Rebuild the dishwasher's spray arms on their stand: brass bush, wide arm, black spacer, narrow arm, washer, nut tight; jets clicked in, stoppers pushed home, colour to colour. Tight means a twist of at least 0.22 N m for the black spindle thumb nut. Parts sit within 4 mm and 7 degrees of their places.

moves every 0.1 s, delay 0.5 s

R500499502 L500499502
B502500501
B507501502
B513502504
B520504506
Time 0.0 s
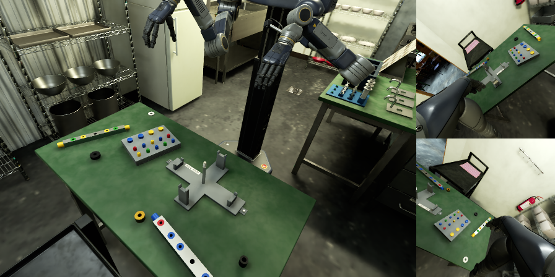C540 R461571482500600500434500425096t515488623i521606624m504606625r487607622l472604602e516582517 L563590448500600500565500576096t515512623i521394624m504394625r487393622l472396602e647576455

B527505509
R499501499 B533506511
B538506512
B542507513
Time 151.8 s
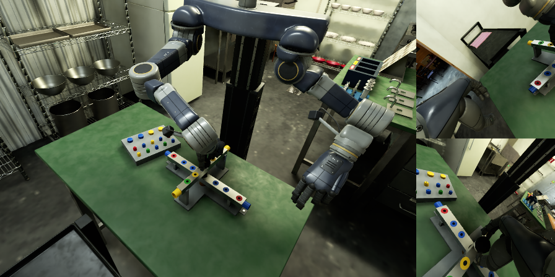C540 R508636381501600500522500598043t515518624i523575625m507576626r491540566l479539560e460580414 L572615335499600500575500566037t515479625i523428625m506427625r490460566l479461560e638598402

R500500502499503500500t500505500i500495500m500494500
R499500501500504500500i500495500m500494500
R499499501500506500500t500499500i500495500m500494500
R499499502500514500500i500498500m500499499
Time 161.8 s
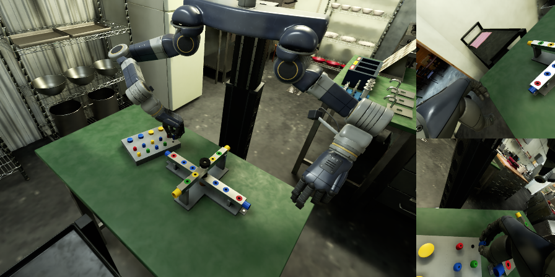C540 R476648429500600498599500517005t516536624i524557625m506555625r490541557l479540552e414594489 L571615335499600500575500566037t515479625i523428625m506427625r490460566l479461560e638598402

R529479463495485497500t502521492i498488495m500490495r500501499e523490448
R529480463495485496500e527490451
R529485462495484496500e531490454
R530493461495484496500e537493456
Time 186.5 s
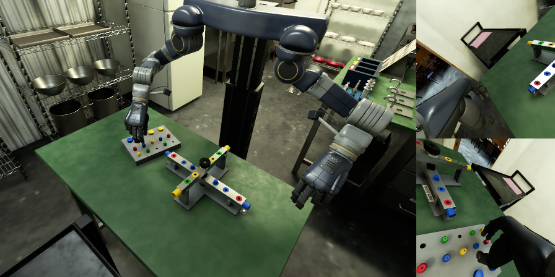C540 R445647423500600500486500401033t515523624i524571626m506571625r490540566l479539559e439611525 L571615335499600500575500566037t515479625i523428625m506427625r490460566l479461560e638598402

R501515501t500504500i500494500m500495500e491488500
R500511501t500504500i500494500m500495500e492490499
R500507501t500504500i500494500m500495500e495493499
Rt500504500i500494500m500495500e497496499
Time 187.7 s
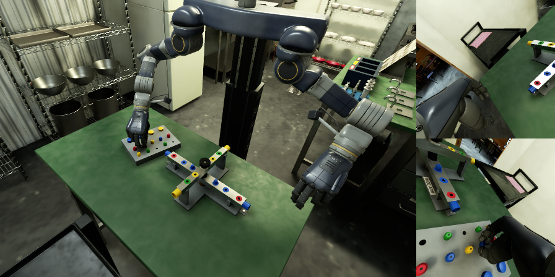C540 R445656423500600500487500401008t515534625i525555627m506558626r490540566l479539559e434604526 L571615335499600500575500566037t515479625i523428625m506427625r490460566l479461560e638598402

Rt500514495l501501498
Rr500500497l501501498
R501497501i498490497m500491496l500500498
R501494501r500501497l500500498
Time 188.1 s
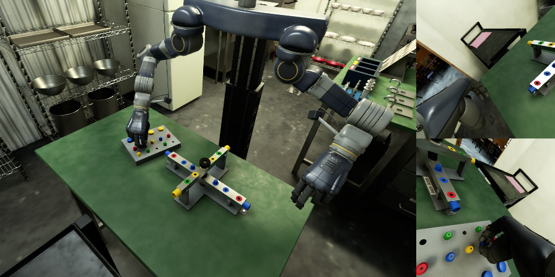C540 R445656423500600500487500401005t516536624i524556626m505557625r490540563l479539557e434604526 L571615335499600500575500566037t515479625i523428625m506427625r490460566l479461560e638598402

R502487501
R505481499r500501498l500501498
R514479493498498498500
R525480487496495497500
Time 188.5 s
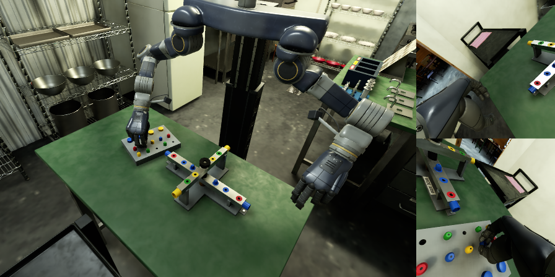C540 R445656423500600500487500401005t516536624i524555626m506557626r490540560l479540554e434604526 L571615335499600500575500566037t515479625i523428625m506427625r490460566l479461560e638598402

R533483482494494496500t499515495r499501499l500501499
R539486478493493495500
R543489476493492494500
R544493476493492494500
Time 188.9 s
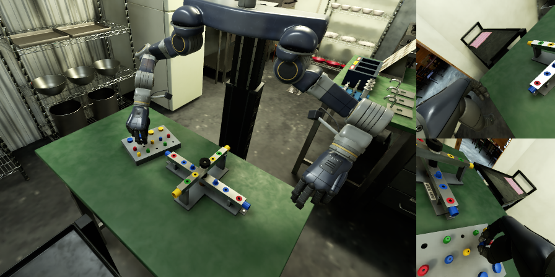C540 R448648421501600499488499401005t516536624i524554626m506556625r490541557l479541552e432603524 L571615335499600500575500566037t515479625i523428625m506427625r490460566l479461560e638598402

R542497477493493494500
R539500479493493494500
R534503483494494495500
R526505487496495496500
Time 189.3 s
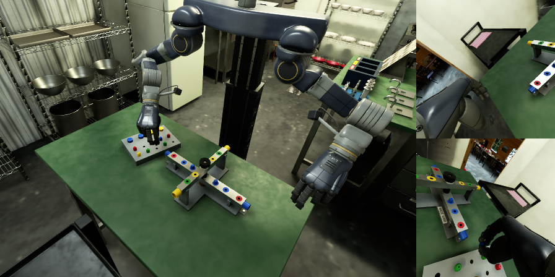C540 R465642411509599490499490401005t515535624i524554626m506556625r490542556l478542551e430610513 L571615335499600500575500566037t515479625i523428625m506427625r490460566l479461560e638598402

R516507491497497497500i498492497r500501499
R508508496
R504507500499500499500
R500505501
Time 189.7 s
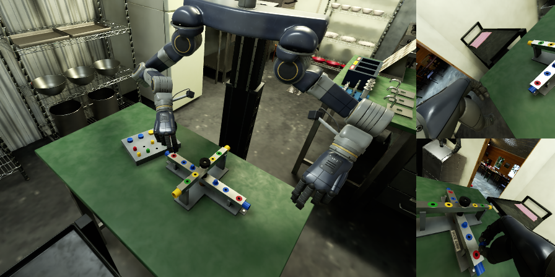C540 R482642401519597482508480402005t515535624i524554626m506556625r490542556l478542551e433620502 L571615335499600500575500566037t515479625i523428625m506427625r490460566l479461560e638598402

hold
R499500501
hold
hold
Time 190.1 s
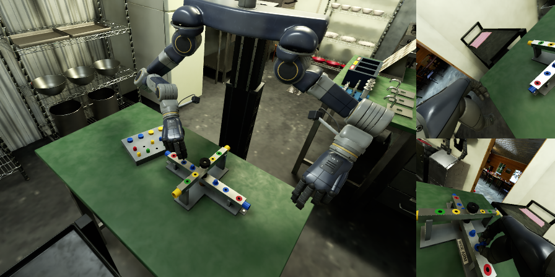C540 R488645398522595480510477403005t515536624i524554626m506556625r490543556l478542551e435623500 L571615335499600500575500566037t515479625i523428625m506427625r490460566l479461560e638598402

R501501500
R501503500500499500500
R501504501
R500504501
R498503502500500501500
R498501502501500503500
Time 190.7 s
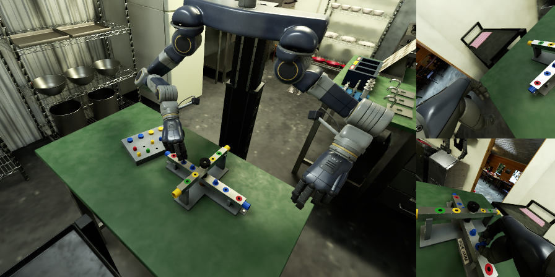C540 R487646398522595480510477403005t515536624i524554626m506556625r490543556l478542551e435623500 L571615335499600500575500566037t515479625i523428625m506427625r490460566l479461560e638598402

R501500500505500507500
R504500498509500511500
R505501497510500513500
R505502497509500513500
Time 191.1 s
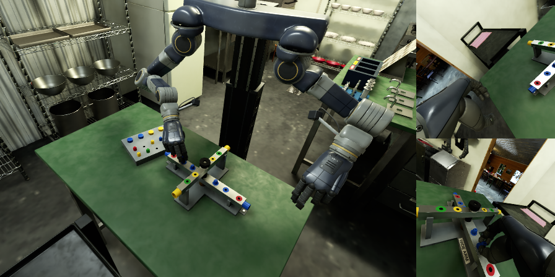C540 R488648398522595480511477403005t515536624i524554626m506556625r490543556l478542551e435623500 L571615335499600500575500566037t515479625i523428625m506427625r490460566l479461560e638598402

R503501499506500508500
hold
hold
R500499502
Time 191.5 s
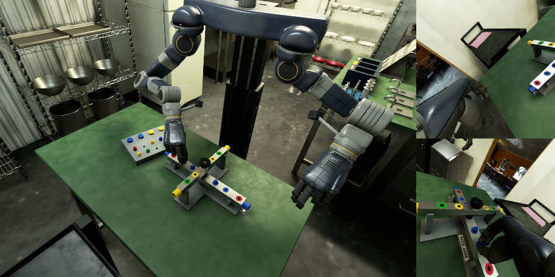C540 R488648397510599489513488402005t515536624i524554626m506557626r490543556l478542551e436625487 L572615335499600500575500566037t515479625i523428625m506427625r490460566l479461560e638598402

Rt500511496i498494497m500493497
R500501501t500504499i499498499m500498499
R500502501t500499500i500501500m500501500
Rt500498500i500502500m500502500
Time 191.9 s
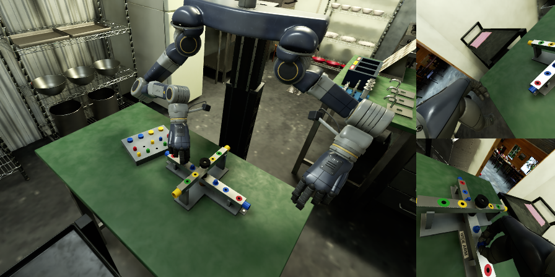C540 R489649397500600497514497401005t515536624i524554626m506557626r490543556l478542551e436625480 L572615335499600500575500566037t515479625i523428625m506427625r490460566l479461560e638598402

Rt500497500i500503500m500503500
Rt500496500i500504500m500504500
R500499501t500493500i500512500m500509500r500499504l500498504
R500493501t500496500i500510500m500507500l500499503
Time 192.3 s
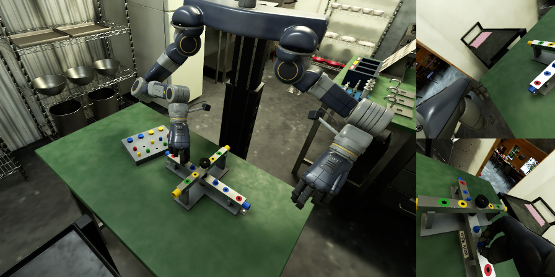C540 R489649397501600497514497401006t515535624i524555626m506557626r490543556l478542551e436626480 L571615335499600500575500566037t515479625i523428625m506427625r490460566l479461560e638598402

R499488502i499506500m500504500r500498506l501498505
R497489506l500500503
R495493510r500500502l500500503
R493496512r500500502l500500502
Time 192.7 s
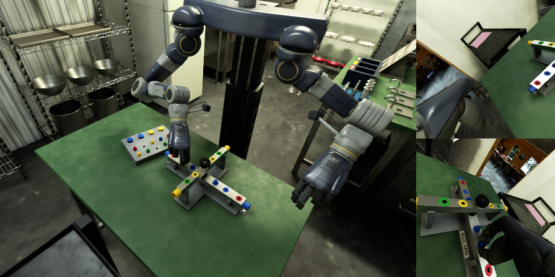C540 R489649397501600497514497401015t515531624i524559626m506561626r490543556l478542551e436626480 L571615335499600500575500566037t515479625i523428625m506427625r490460566l479461560e638598402

R493499512r500500502
R496502508r500499503
R499503503r500500502l501500501
R500504501r500500502
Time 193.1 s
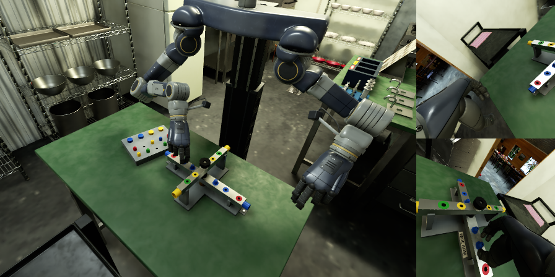C540 R488646398501600497514497401025t515527624i524567626m506567626r490540562l478540556e435625479 L572615335499600500575500566037t515479625i523428625m506427625r490460566l479461560e638598402

R500505501
R500505502l500499501
R499508503
R499510504i501501500
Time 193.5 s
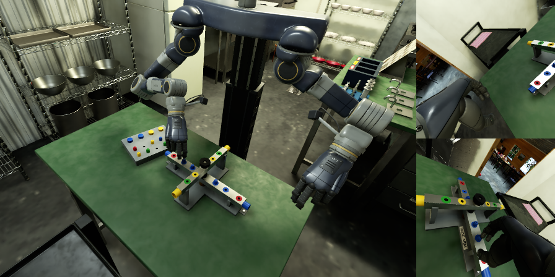C540 R486645402501600497514497401025t515527624i523567626m506567626r490540565l478540558e434624485 L571615335499600500575500566037t515479625i523428625m506427625r490460566l479461560e638598402

R499512504
R499514504
R499516505503500501500
R499516505
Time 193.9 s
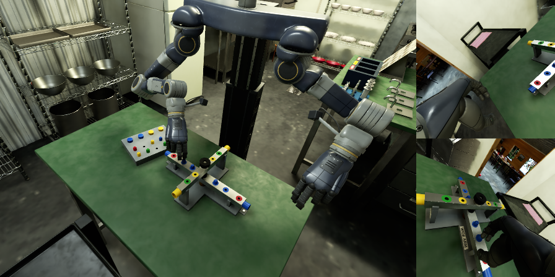C540 R486646402501600495514495401024t515527624i523566625m506567626r490540566l479539559e435624487 L572615335499600500575500566037t515479625i523428625m506427625r490460566l479461560e638598402

Ri501501502
hold
hold
R498518503i501501502
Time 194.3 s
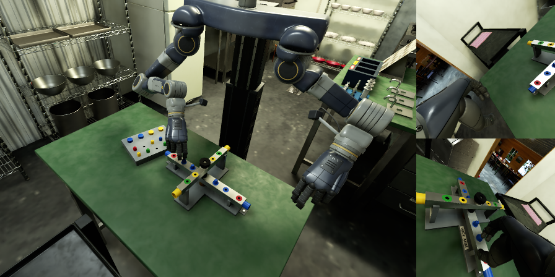C540 R486647402501600493513493401024t515527624i523566624m506567626r490540566l478539559e435625489 L572615335499600500575501566037t515479625i523428625m506427625r490460566l479461560e638598402

R498520503
Ri501501502
Ri502502503
hold
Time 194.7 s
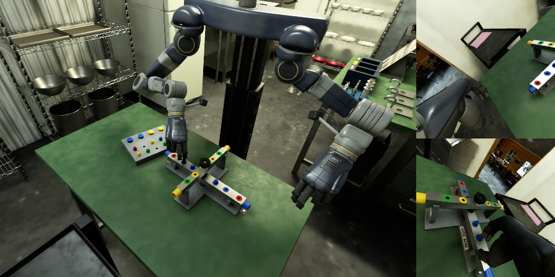C540 R486647402502600492513492401025t515527624i523567624m506567626r490540566l478539559e435625490 L572615335499600500575501566037t515479625i523428625m506427625r490460566l479461560e638598402

hold
R498517504t500496500i502507502m500504499
R498513504t500495500i501509502
R499503504i501509502
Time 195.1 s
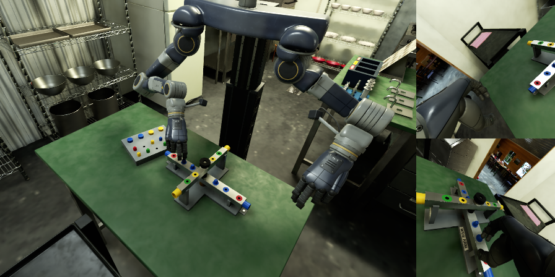C540 R486647402502600491513491401024t515527624i524565625m506567626r490540566l478539559e435625490 L572615335499600500575501566037t515479625i523428625m506427625r490460566l479461560e638598402

R497493504505499502500i501508501
R490485512503495501500i501506500
R482481523502490501500i499499499
R476486532501486501500i499496498
R473493536501484500500i499496499
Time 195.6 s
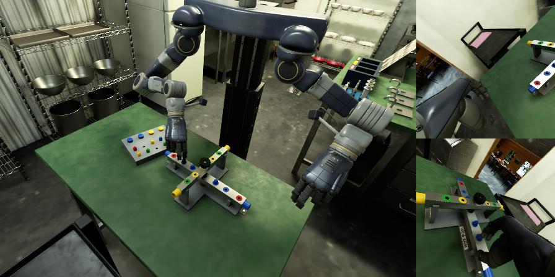C540 R486647402502600493513493401031t515524624i524569626m506570625r490540566l478539559e435625489 L572615335499600500575501566037t515479625i523428625m506427625r490460566l479461560e638598402

R472498537502484500500
R472502535502484500500
R474506532501484500500
R477508529501486500500
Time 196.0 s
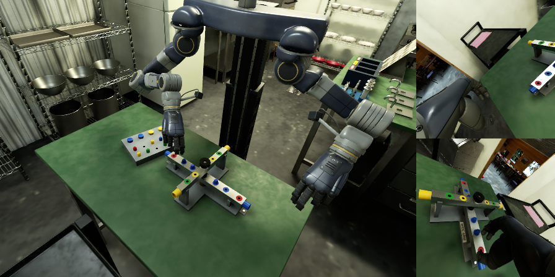C540 R480641409500600497524497403035t515523624i524574626m506571625r490540566l478539559e429617498 L572615334499600500575500566037t515479625i523428625m506427625r490460566l479461560e638598402

R481509524501489500500
R486510519501491500500e508490517
R492510511500494501500e504494509
R497509504
